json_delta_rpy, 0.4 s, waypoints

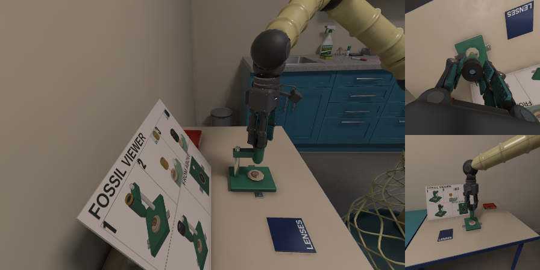R 815 -32 167, -1 1 -100, 73 68 0, 40. Camera 1042 437 456, -11 -87 -49, -99 14 -4

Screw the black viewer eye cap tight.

{"arm": {"position": {"x": 1.9, "y": -2.2, "z": -0.3}, "rotation": {"roll": -0.1, "pitch": -0.1, "yaw": -20.9}, "grip": 0.25}}
